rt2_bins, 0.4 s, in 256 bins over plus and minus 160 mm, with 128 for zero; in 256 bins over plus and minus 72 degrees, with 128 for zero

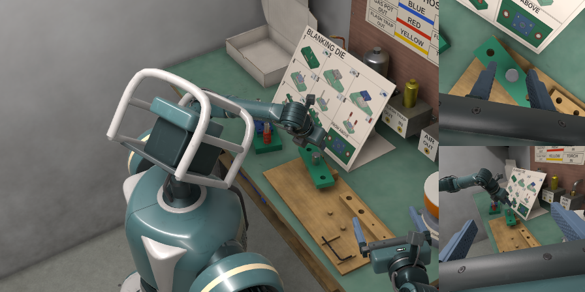R 415 -166 336, 32 95 -7, 94 -31 10, 110. L 515 289 146, 46 24 -85, 45 -89 0, 45. Base. Camera -130 -765 1275, 23 70 -67, 92 -39 -9

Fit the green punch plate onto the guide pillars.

0 128 128 128 128 128 128 0 129 123 124 127 128 128 151 128 128 128
